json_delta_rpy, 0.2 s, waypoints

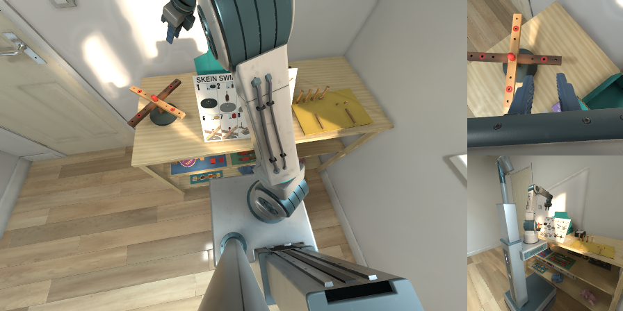R 623 282 362, 30 50 -81, 86 -52 0, 30. Base. Head -7 65. Camera -17 143 687, 41 -5 -91, -12 -99 0

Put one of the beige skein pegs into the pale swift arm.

{"arm": {"position": {"x": 12.5, "y": -62.0, "z": 30.0}, "rotation": {"roll": 0.5, "pitch": -0.5, "yaw": -6.0}}}
